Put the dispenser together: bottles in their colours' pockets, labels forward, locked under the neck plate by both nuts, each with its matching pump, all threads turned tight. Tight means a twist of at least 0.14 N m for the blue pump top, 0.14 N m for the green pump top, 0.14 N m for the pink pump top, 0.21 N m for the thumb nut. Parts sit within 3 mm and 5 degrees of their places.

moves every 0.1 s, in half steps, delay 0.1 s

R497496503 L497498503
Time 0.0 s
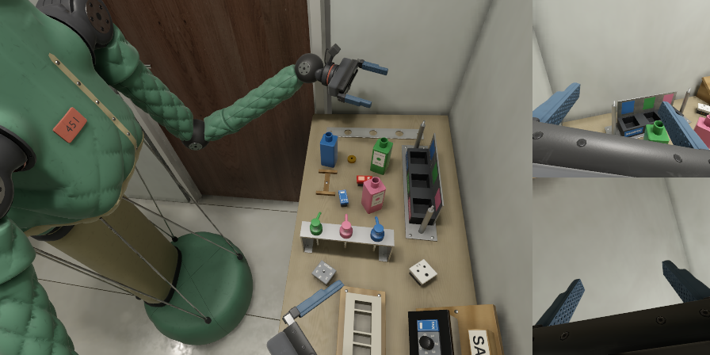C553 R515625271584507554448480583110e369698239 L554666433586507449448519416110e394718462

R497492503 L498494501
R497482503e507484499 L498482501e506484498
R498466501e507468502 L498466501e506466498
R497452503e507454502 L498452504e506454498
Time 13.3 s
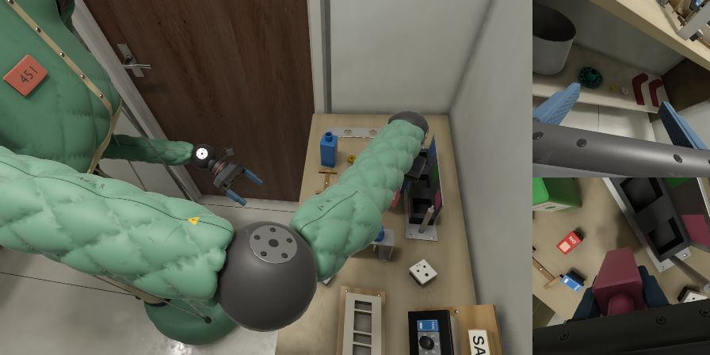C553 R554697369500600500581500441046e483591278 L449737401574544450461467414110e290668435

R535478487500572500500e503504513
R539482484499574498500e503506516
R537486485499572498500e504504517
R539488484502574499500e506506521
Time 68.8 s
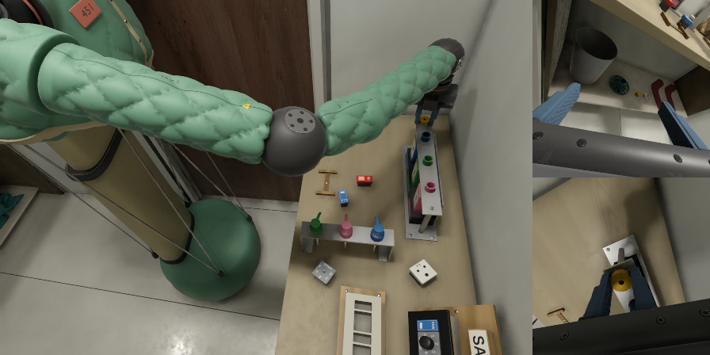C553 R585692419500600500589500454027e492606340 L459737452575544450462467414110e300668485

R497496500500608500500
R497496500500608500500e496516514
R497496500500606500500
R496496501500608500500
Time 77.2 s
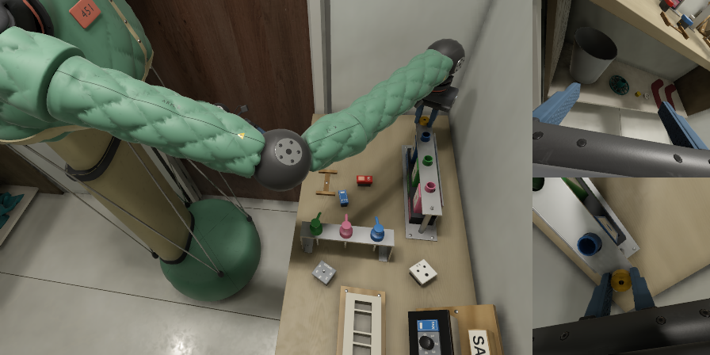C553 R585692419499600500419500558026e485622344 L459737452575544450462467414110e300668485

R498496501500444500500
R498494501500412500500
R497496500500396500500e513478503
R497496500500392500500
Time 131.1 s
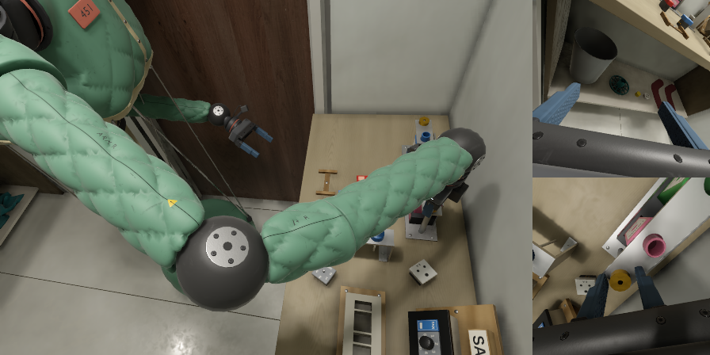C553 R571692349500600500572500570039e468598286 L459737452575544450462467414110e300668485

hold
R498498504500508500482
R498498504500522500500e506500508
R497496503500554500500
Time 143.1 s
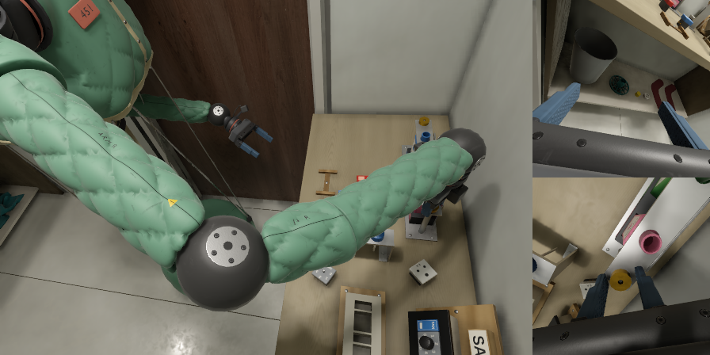C553 R571692349500600500575500566039e469598286 L459737451575544450462467414110e300668485

hold
hold
R498496501499508498482
R498496501499522498500
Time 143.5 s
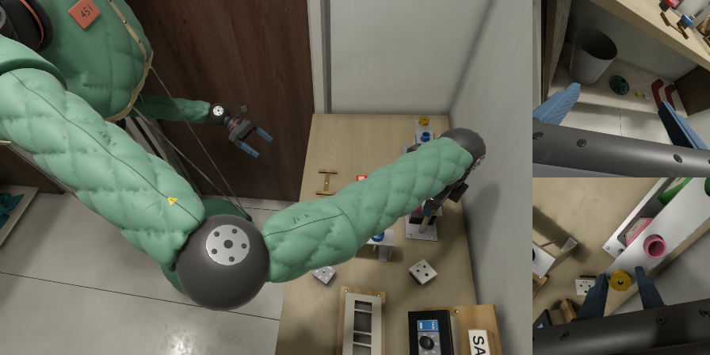C553 R571692349500600500572500569039e469597286 L459737452575544450462467414110e300668485

R498496501500554500500
R498496501500584500500
R500496503500600500500e502512509
R500496503500604500500
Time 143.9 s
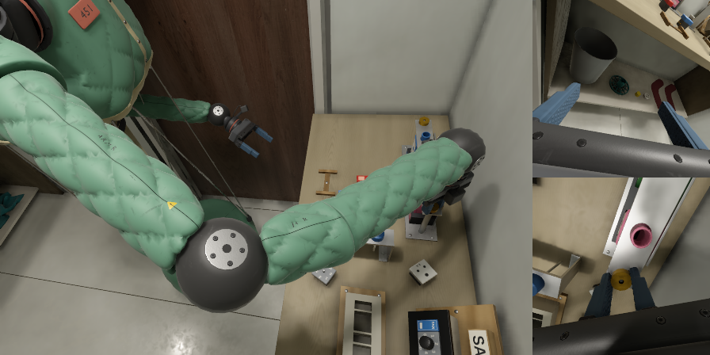C553 R571692349500600500595500532026e468599286 L459737451575544450462467414110e300668485

R498496504500604500492
R498496504500606500500e499516508
R498496504500604500500
R498496504500604500500
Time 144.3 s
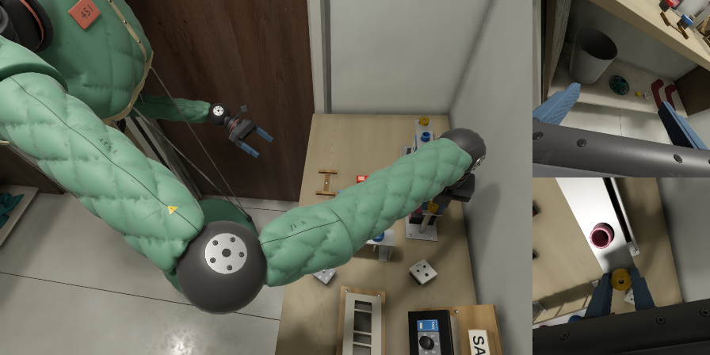C553 R571692349500600500591500458026e467601286 L459737451575544450462467414110e300668485

R498496504499604498500e500518510
R498496504499606498500
R498496504500606500500
R498496504500608500500e499518511
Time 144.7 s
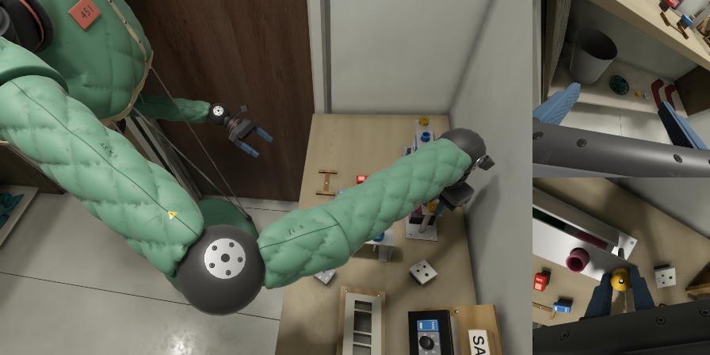C553 R571692349500600500539500408026e466604286 L459737451575544450462467414110e300668485

R498496504500606500500
R498496504500602500500
R497496505499592498500
R497496505499576498500e500516510
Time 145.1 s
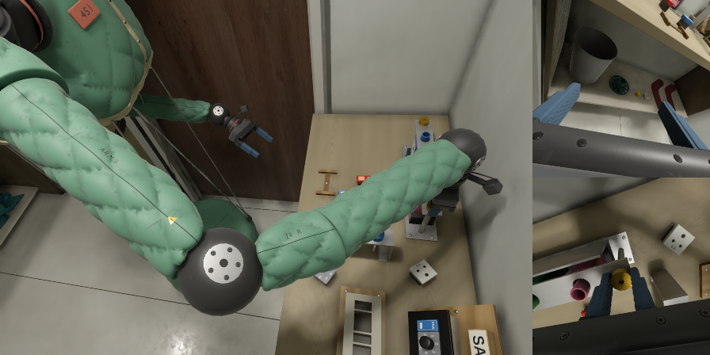C553 R571692348500600500466500406026e465608287 L459737452575544450462467414110e300668485

R497496505500544500500
R497496505500518500500
hold
hold
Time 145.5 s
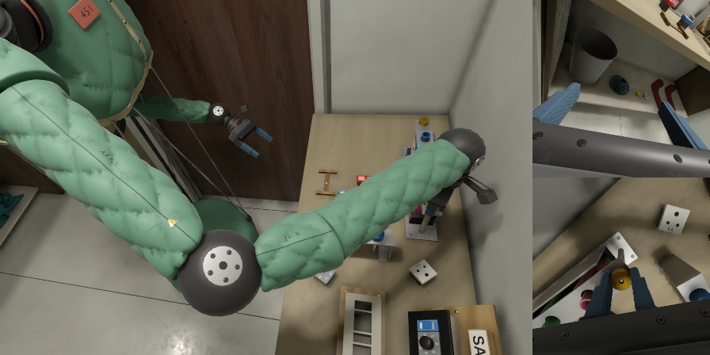C553 R571692348500600499442499418026e464610287 L459737451575544450462467414110e300668485

R497496505502542499500
R497496505502584499500e500516510
R498496504502604499500
R500496503500604500490
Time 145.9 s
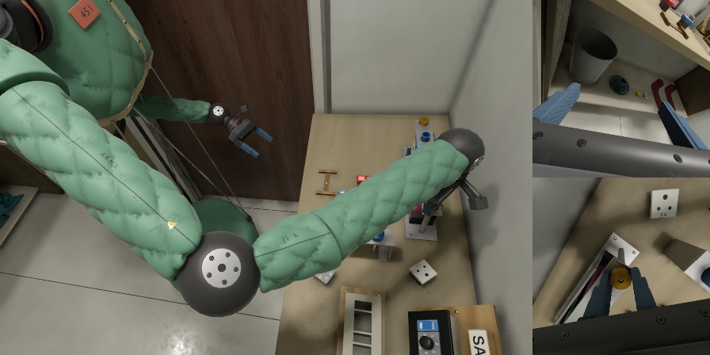C553 R571692349500600500416500445028e463611287 L459737452575544450462467414110e300668485

R500496503500602500490e499522514
R498496504500602500490
R500498503500594500500
R498498501500578500490e499516511
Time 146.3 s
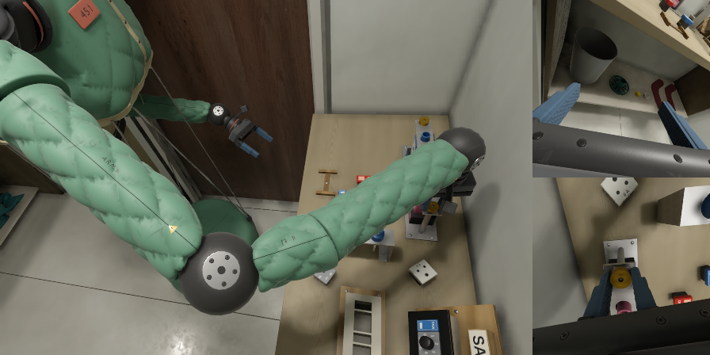C553 R571692349500600500401500513028e462615289 L459737452575544450462467414110e300668485

R498498501499548498490
R498498501499520498490
R497498503
hold
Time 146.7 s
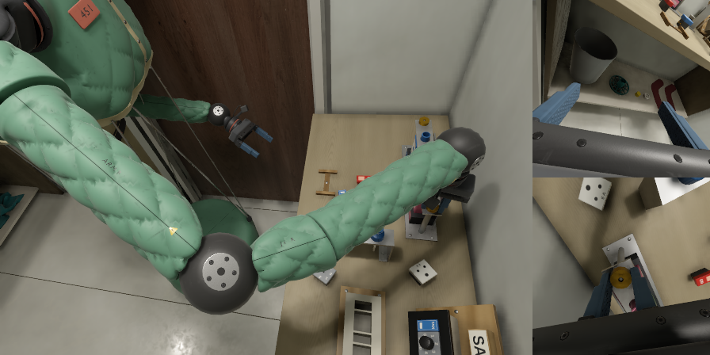C553 R571692349500600500409500541027e462617290 L459737452575544450462467414110e300668485

hold
hold
R497498503500498500519
hold
hold
R497498503500500500500
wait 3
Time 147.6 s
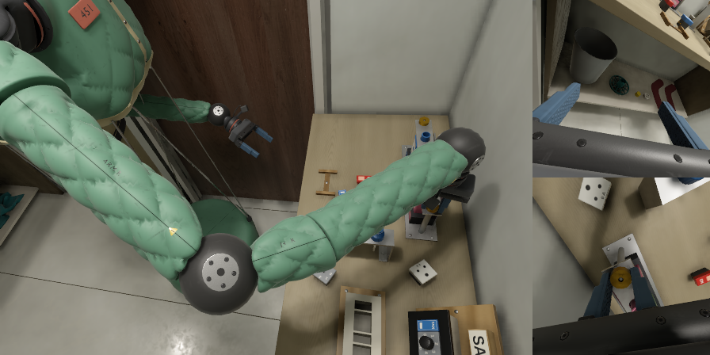C553 R571692349500600500409500541037e461617289 L459737451575544450462467414110e300668485

R498494501
R498488501
R498478501
R497462503500492500500
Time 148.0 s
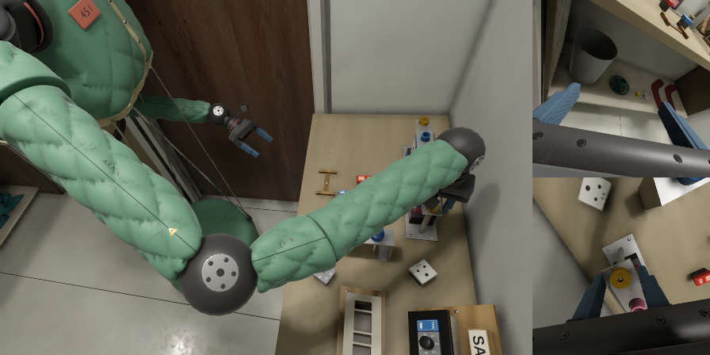C553 R571691349500600500409500541046e461617289 L459737451575544450462467414110e300668485

R491444502500476500500
R477438500500456500500
R456444500500440500500e485468463
R436456498500430500500e476470455
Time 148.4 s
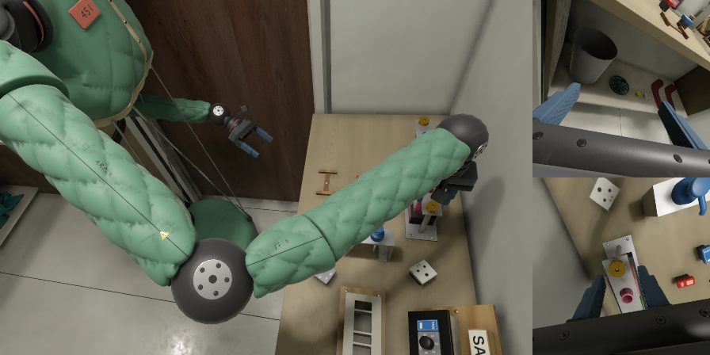C553 R568681349500600500402500519046e461614286 L459737452575544450462467414110e300668485

R428470497498428501500e469474453
R422482496498426501500e465480454
R419486496501424502500e461482455
R419492496501426502500e457486457
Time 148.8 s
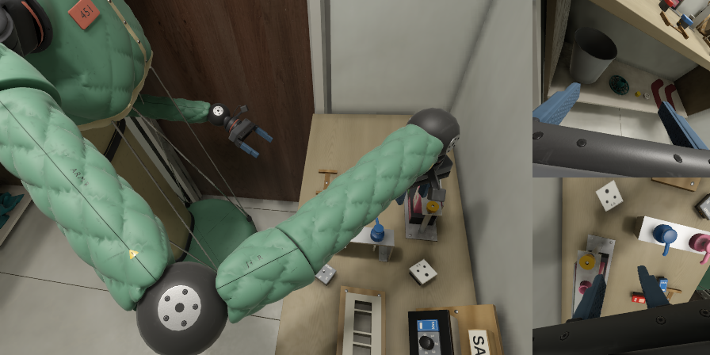C553 R554676348501600499405501468046e454608275 L459737451575544450462467414110e300669485

R419496496500426503500e460484460
R421498498498426501500e463484463
R418498497500424500500e458482462
R421502498501428502500e460482463
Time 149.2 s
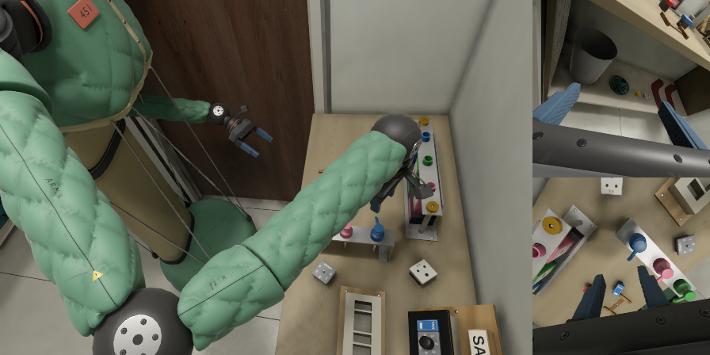C553 R538675346501600499435500424046e445604265 L459737452575544450462467414110e300668485

R418504494500426503500
R419504496498426501500
R421504498500426500500
R419506496501426502500
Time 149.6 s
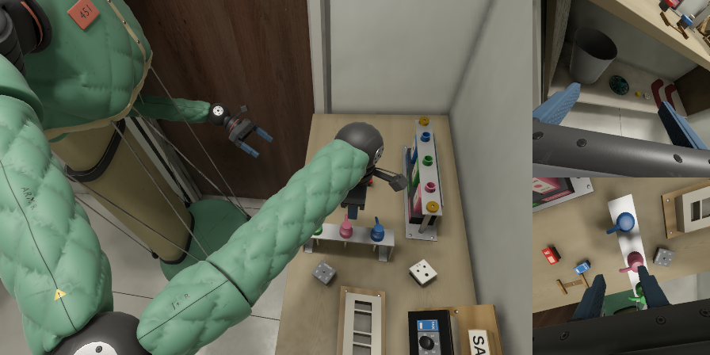C553 R521676345501600499482500402046e436600258 L459737451575544450462467414110e300669485

R421508495501426502500
R427508495500430500500e464480475
R433508497498438501500
R449506498498452501500
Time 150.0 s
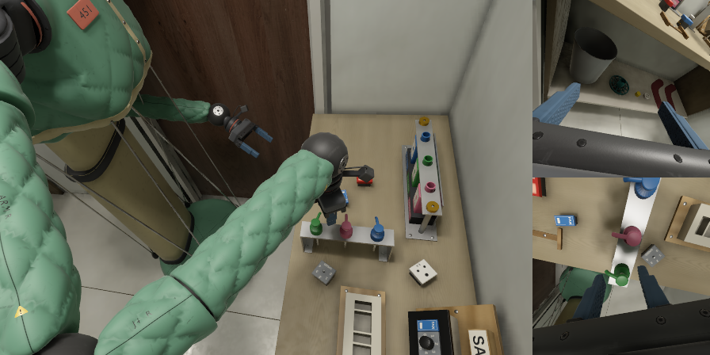C553 R504679343500600500537500407046e425595250 L459737451575544450462467414110e300669485

R464506501500468500500
R482504500500482500500
R491500502
hold
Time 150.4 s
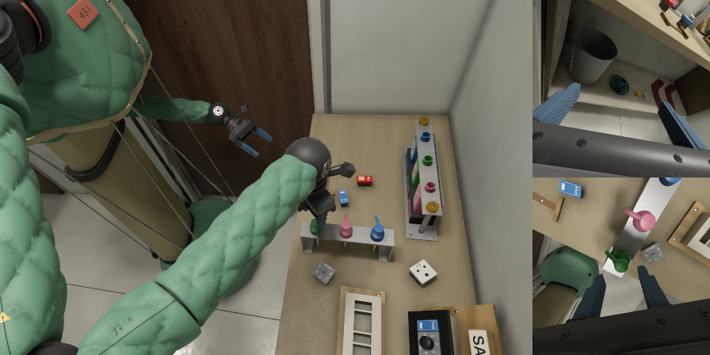C553 R500680343500600500552500414046e423595249 L459737452575544450462467414110e300669485

R500496503500500500500
hold
hold
R498508501
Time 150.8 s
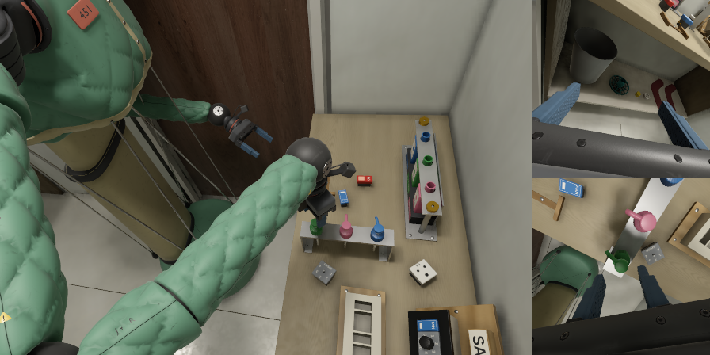C553 R500680343500600500552500414046e423595249 L459737451575544450462467414110e300669485

R500522503
R500540503
R503552503
R501556502
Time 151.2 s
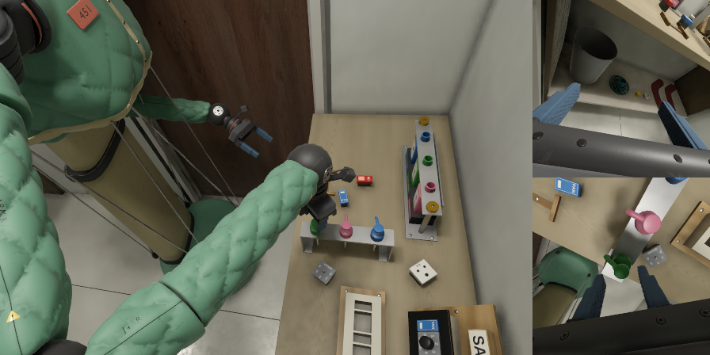C553 R500686343500600500552500414046e423597250 L459737452575544450462467414110e300669485

R500548503
R497534503e506510508
R497522503
R498508501
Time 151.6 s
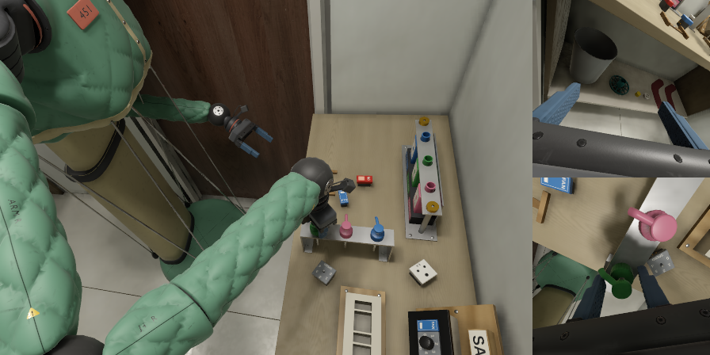C553 R500696343500600500552500414046e424601252 L459737451575544450462467414110e300669485

hold
hold
R498496501500500500480
hold
hold
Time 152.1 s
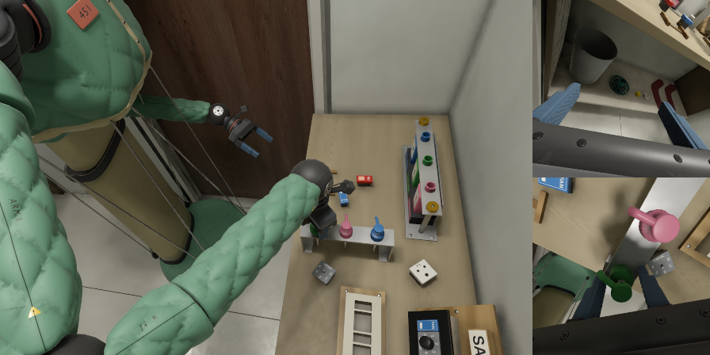C553 R500697343500600500552500414046e424601252 L459737452575544450462467414110e300669485

hold
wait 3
R498484501500500500490
R498468501
R498442501
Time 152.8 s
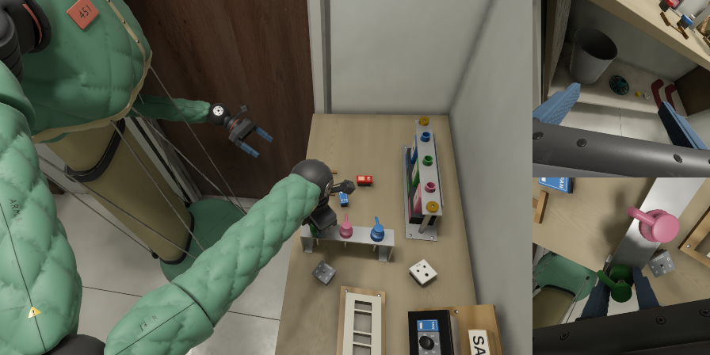C553 R500696343500600500552500414032e424601252 L459737452575544450462467414110e300669485

R498420504
R498408504
R498408504
R498430501
